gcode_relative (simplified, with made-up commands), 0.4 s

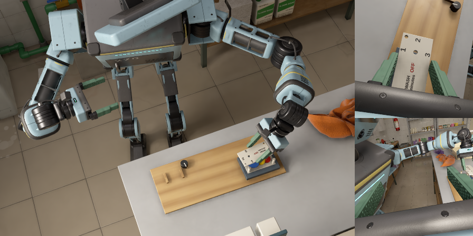R 406 -106 335, -32 94 -7, 94 33 6, 110. L 583 357 122, 17 -56 -81, -95 -30 0, 55. Camera 1322 68 1659, -51 2 -86, 13 99 -5

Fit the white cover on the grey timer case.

T2 G91 G1 X-4.6 Y19.0 Z-18.6 A-0.2 B0.1 C-3.5 S45.3
